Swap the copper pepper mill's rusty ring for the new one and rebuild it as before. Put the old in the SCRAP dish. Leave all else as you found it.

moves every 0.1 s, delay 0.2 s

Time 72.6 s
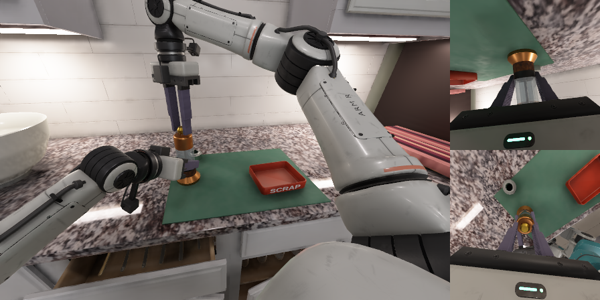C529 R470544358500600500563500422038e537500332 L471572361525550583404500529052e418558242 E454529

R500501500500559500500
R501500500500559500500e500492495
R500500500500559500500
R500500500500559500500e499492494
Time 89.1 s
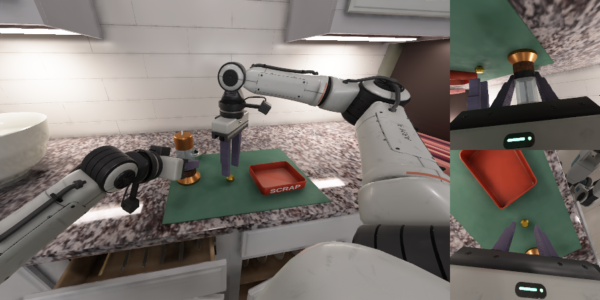C529 R505575354500600500451500413051e577519335 L471572361525550583404500529052e418558242 E454529

hold
L499499500
L499497500500500500477
hold
hold
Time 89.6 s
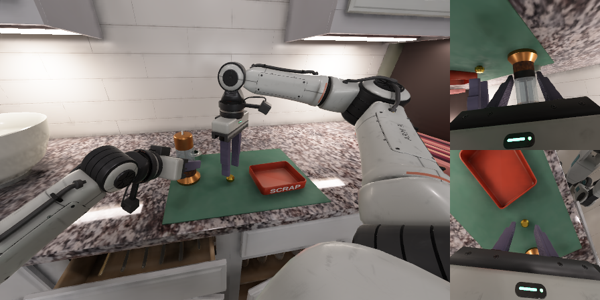C529 R505575354500600500451500413051e577519335 L471572361525550583404500530063e418558242 E454529

hold
L500499500
L500495500
L501489500
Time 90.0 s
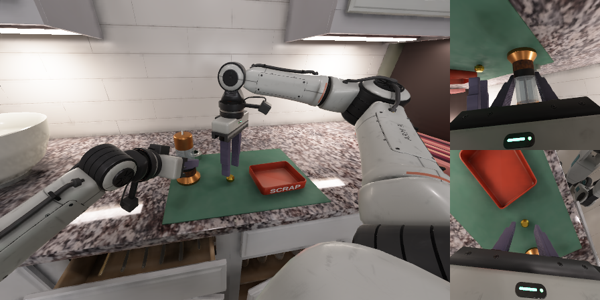C529 R505575354500600500451500413051e577519335 L471571361525550583404500530052e418558242 E454529

L501480500
L500473499
L500467499
L501465500
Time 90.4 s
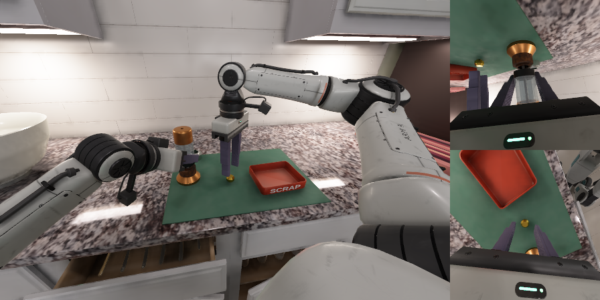C529 R505575354500600500451500413051e577519335 L471562360525550583404500529052e418553243 E454529

L501463500
L500461500
Re500500500 L500461500e504475503
L500465500e505476503
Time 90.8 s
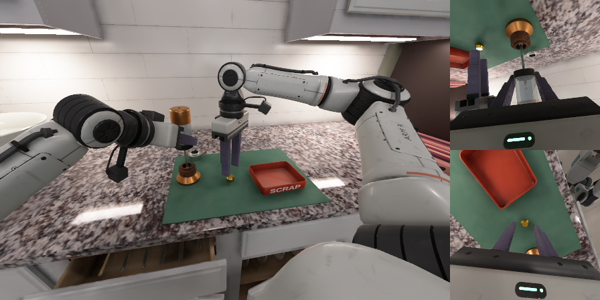C529 R505575354500600500451500413051e577519335 L471548361525550583404500529052e420544245 E454529

L500473500e504484501
L500482500e504490502
L500491500e501495500
hold
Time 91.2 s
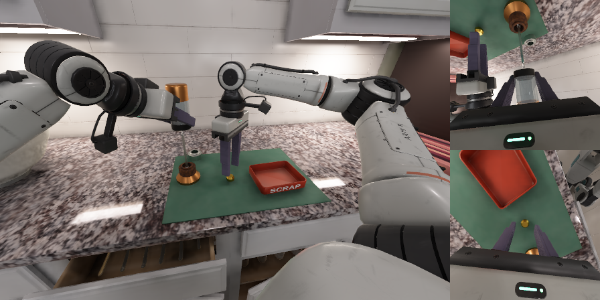C529 R505575354500600500451500413051e577519335 L471536361525550583404500530052e422536246 E454529

hold
hold
R496499500501500502535 L496495501500501500500
R492498500503500505500 L491490503
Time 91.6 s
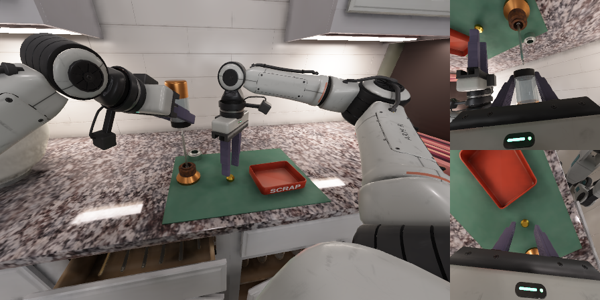C529 R505575354500600500451500413051e577519335 L471535361525550583404500529052e422536246 E454529

R485498501505500510500 L483483505500502499500
R479496501508500514500 L475482507500503500500
R474495500510500517500 L468499509500504500500
R471494500511500519500 L466520509501505500500
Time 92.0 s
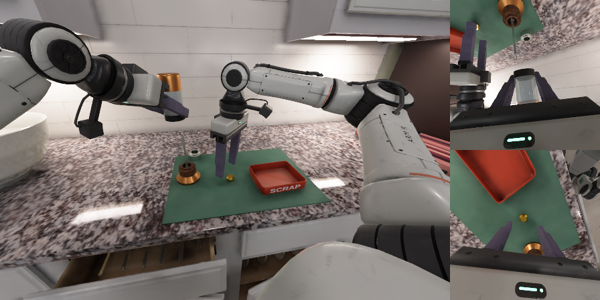C529 R499574355486599508451500413086e581522334 L464529363528551581406500533052e422532246 E454529

R469493501511500520500 L471538508501505500500
R469493501511500520500 L479547506500504500500
R470492501511500520500 L485550505500503500500
R471493501510500519500 L487551503500503500500
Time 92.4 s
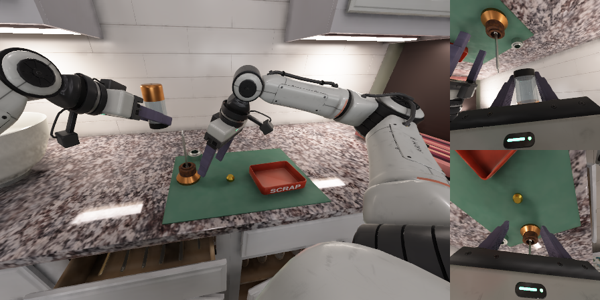C529 R486571355459588524451501413086e587528332 L452543366535550579408500540052e420542245 E454529

R471500503508500515500 L487551503500503500500e497526496
R473508506506500511500 L488549503500503500500e499523496
R478513507504500507500 L491545502500503500500
R484514507e492493504 L494540501
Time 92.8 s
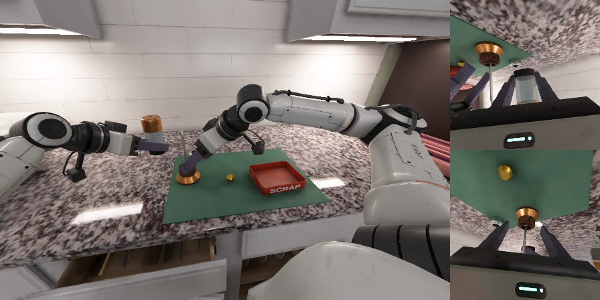C529 R472571357440572535450500413086e588531332 L446568368539550577411500545052e419554244 E454529

R489512506 L497532501
R493508505 L499525500
R497506502 L501518499
R499502501 L500511499
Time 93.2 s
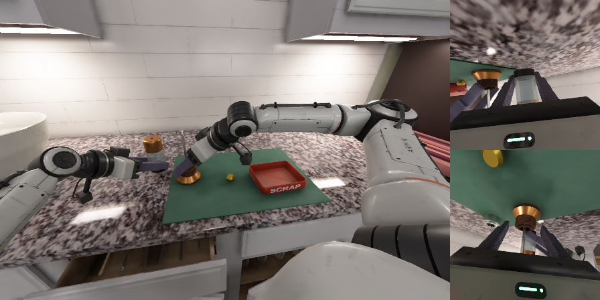C529 R468576359439571535450500413086e585529334 L445581368540550577411500546052e420562243 E454529

L500505500
L500502500
hold
hold
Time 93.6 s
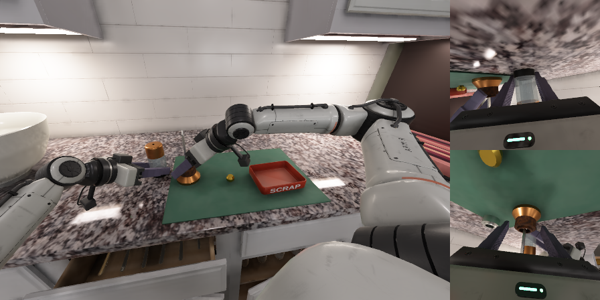C529 R468576359439571535450500413086e584529334 L445583368539550577411500546052e420564242 E454529

R500500500500500500460
R500500500500500500460
R500500500500500500460
hold
R500500500500500500466
hold
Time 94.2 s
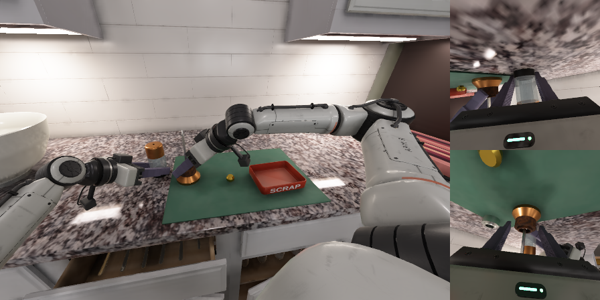C529 R468576359439571535450500413054e584529334 L445583368539550577411500546052e420564242 E454529

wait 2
R500497501
R500491500
R500480500
R500470500
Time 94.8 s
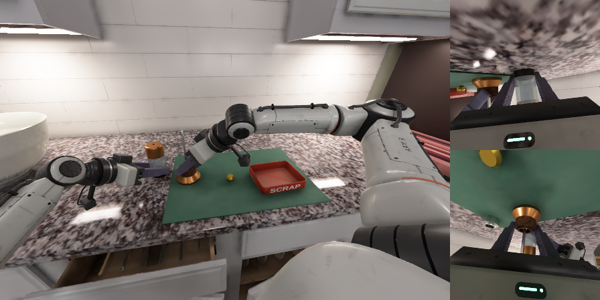C529 R468575359439571535450500413054e584529334 L445583368539550577411500546052e420564242 E454529

R499460500
R499453501
R500450501
R500449500e493478497
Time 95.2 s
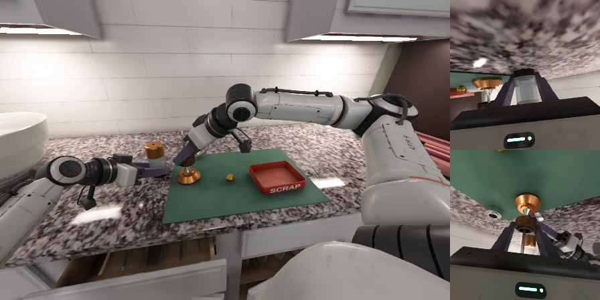C529 R468561359439571535450500413054e583524334 L445583368539550577411500546052e420564242 E454529

R505454500
R514461500500501500500
R526479500500502500500
R538501499500504500500
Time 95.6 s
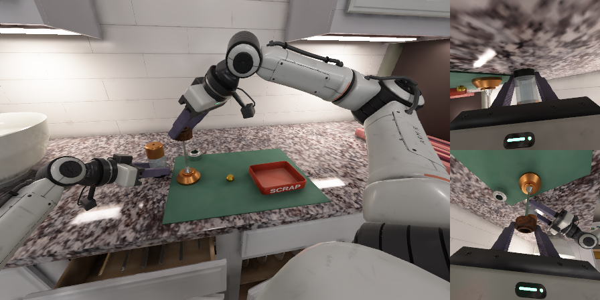C529 R469541359439571535450500413054e582518332 L445583368540550577411500546052e420564242 E454529

R545515499500504501500
R547519499500504500500
R547520498500504499500
R548520498500504499500
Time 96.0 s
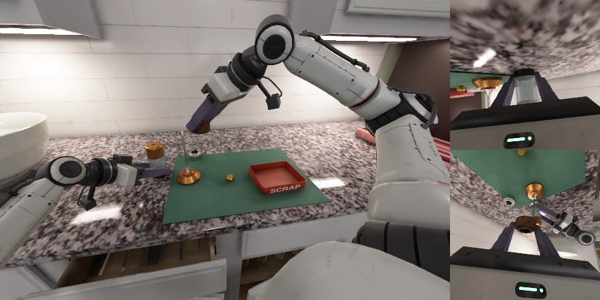C529 R486541359440570538446500416054e594533328 L445583368539550577411500546052e420564242 E454529

R548520499499504500500
R548520499499504500500
R547519499500504499500e517541472
R548519499500505499500
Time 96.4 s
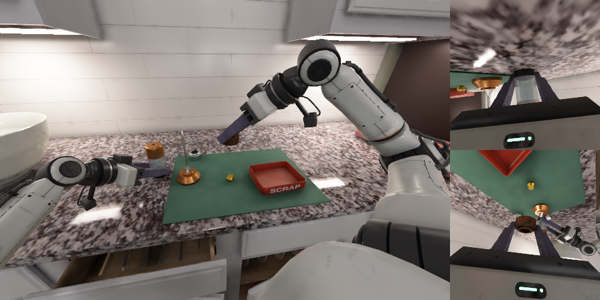C529 R507550358442570542441499419054e603554319 L445583368539550577411500546052e420564242 E454529

R548521498500505499500
R547522498500504499500
R541524499499504499500e510529462
R532529500499503499500
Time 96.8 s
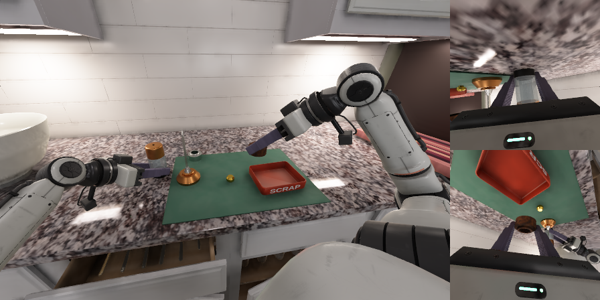C529 R528558357445570546436500423054e608571305 L445584368539550577411500546052e420564242 E454529

R520527500500502499500
R509520500
R502512500
hold
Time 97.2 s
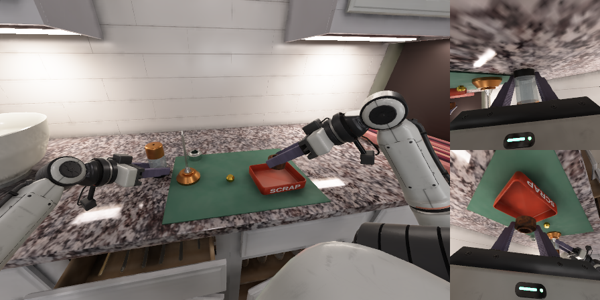C529 R540569357447571547433500426054e610580291 L445583368539550577411500546052e420564242 E454529

hold
hold
R500505500
R500512500e497509492
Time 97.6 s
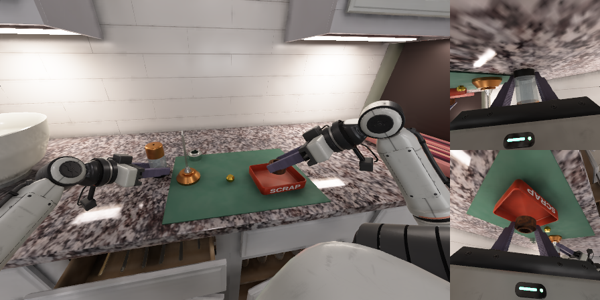C529 R540572357448571547433500426054e611580290 L445583368539550577411500546052e420564242 E454529

R500517501
R500519501
R500517500
R500512499
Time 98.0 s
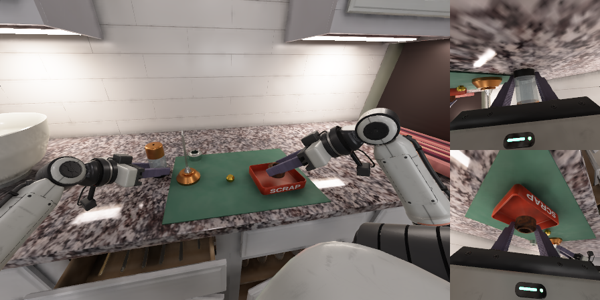C529 R540577357447571547433500426054e610584285 L445584368539550577411500546052e420564242 E454529

R500506500
hold
hold
R500500500500500500510
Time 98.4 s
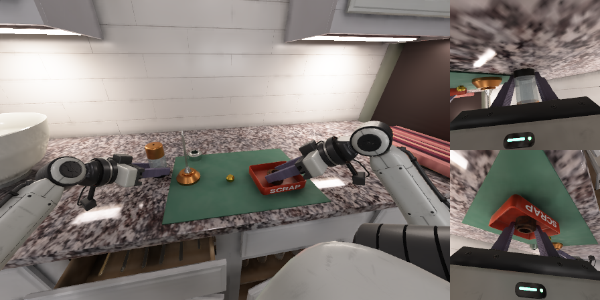C529 R540582357447571547433500426054e610585282 L445584368539550577411500546052e420564242 E454529

R500500500500500500508
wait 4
R500500500
R502495499e499501504
R503487497e500498508
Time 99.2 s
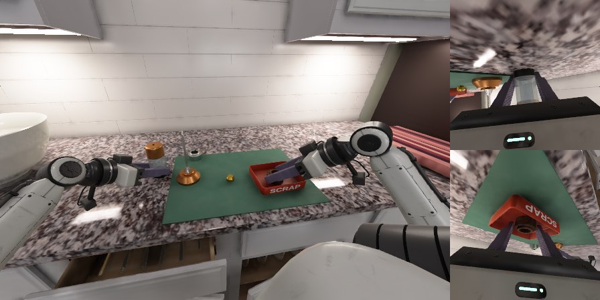C529 R540582357447571547433500426062e610585282 L445584368539550577411500546052e420564242 E454529

R501476497e502489517
R494469499500499500523e503481526
R478478509500497500500e502477532
R461492519500496500500e501474535
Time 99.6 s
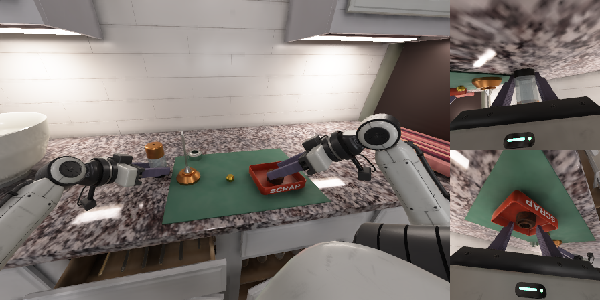C529 R540574356447571547433500426062e610581290 L445583368539550577411500546052e420564242 E454529

R453500524500496500500e498471536
R452502524500496500500e496469535
R452501524500495501500e493467534
R452501524501495501500e490465533
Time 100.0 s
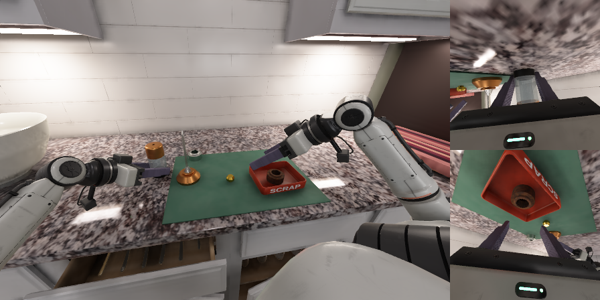C529 R521570365445571543438500421085e609568305 L445584368539550577411500546052e420564242 E454529

R452501524501496501500e487462532
R452502524500496500500e481460533
R453502524500496500500
R453501524501496501500
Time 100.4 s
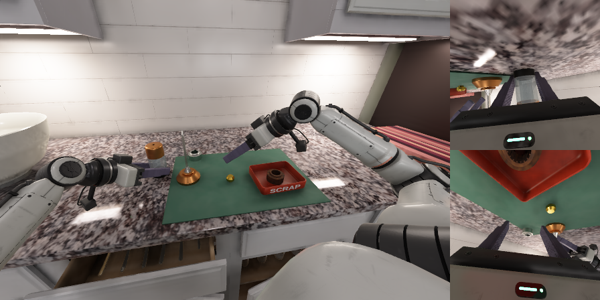C529 R503570374442571540443500418085e603551321 L445583368539550577411500546052e420564242 E454529

R454503524501496501500
R456505523501496501500
R463511519
R471516516
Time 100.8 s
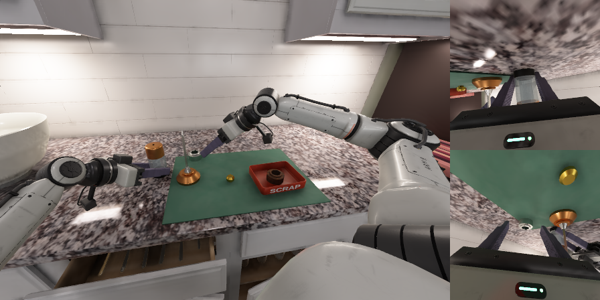C529 R483571384440571536448500414085e590533332 L445583368539550577411500546052e420564242 E454529

R479519512500499501500
R485519509
R490517507501500500500e489503506
R492513506e492506505
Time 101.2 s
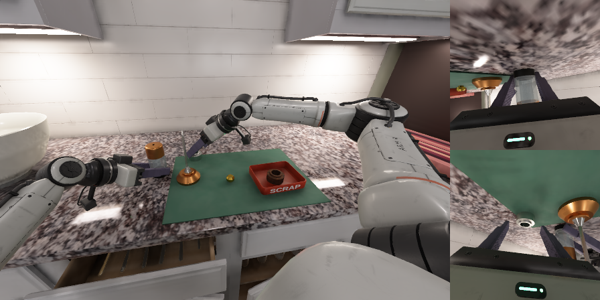C529 R471578390439571534451499413085e580529336 L445583368539550577411500546052e420564242 E454529

R496507503e497503502
R499502501
hold
hold
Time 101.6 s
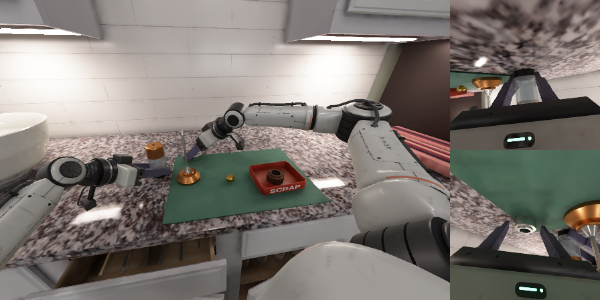C529 R468583392439571535450500413085e578530338 L445584368539550577411500546052e420564242 E454529

R500500500500500500460
R500500500500500500460
R500500501500500500460
hold
R500501500500500500475
hold
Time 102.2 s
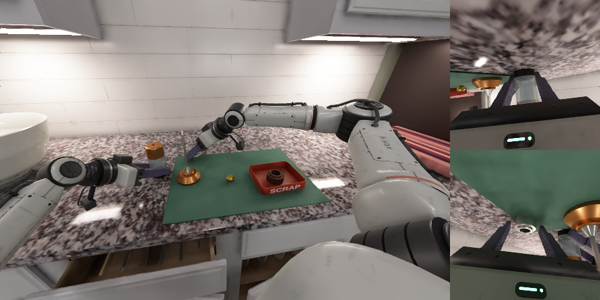C529 R468583392439571535450500413056e578530338 L445584368539550577411500546052e420564242 E454529

R500500500
R500495500
R500488500
R499475499
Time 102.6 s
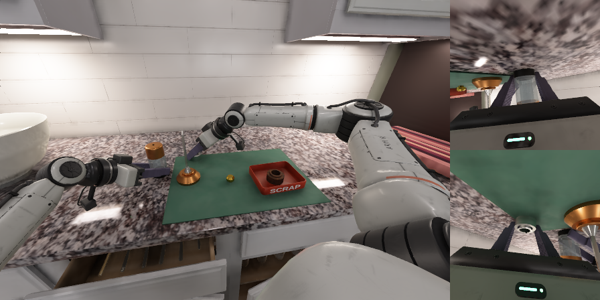C529 R468582392439571535450500413054e578530338 L445584368539550577411500546052e420564242 E454529

R500464496
R500457490
R499454486
R499453484e500484496
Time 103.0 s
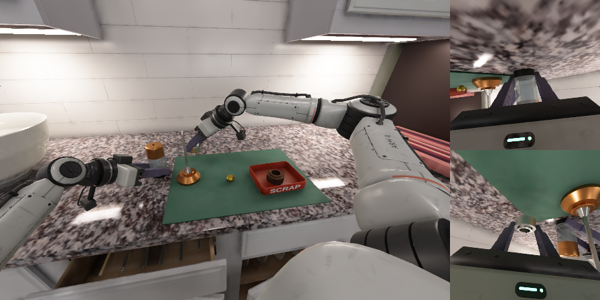C529 R468568389439571535450500413054e579528337 L445584368539550577411500546052e420564242 E454529

R499454482
R499455480
R499457478
R499461472
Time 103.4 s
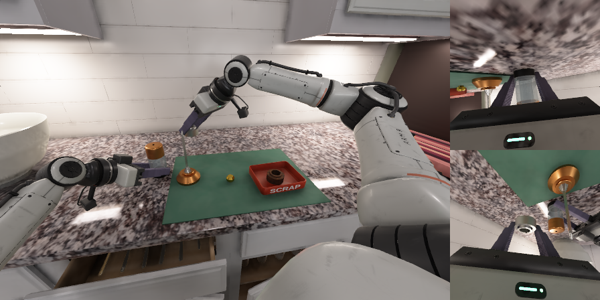C529 R468548382439571536450501413054e578521336 L445584368539550577411500546052e420564242 E454529

R500468466
R500483463e503491495
R499497464e505494495
R499503474
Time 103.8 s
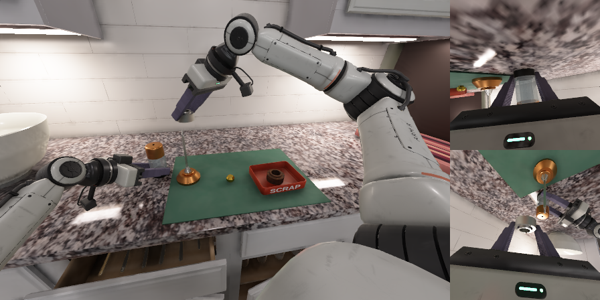C529 R468534367439571536450501413054e578516334 L445583368540550577411500546052e420564242 E454529

R500504484
R500502493
hold
hold
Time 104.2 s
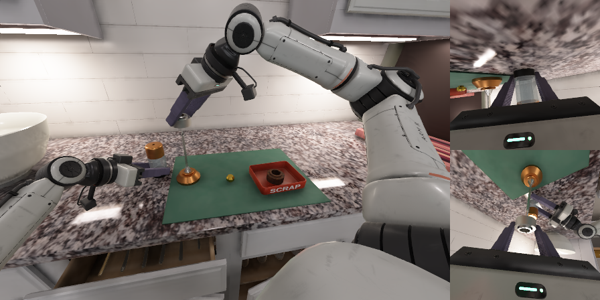C529 R468535359439571536450501413054e579515333 L445583368539550577411500546052e420564242 E454529

hold
R499506500
R499513500
R500524501
R500533501
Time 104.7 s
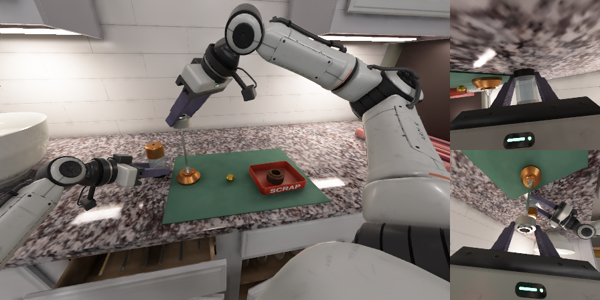C529 R468537359439571535450501413054e579516333 L445583368539550577411500546052e420564242 E454529

R500539500
R500541500
R500541500e507512500
R500539500
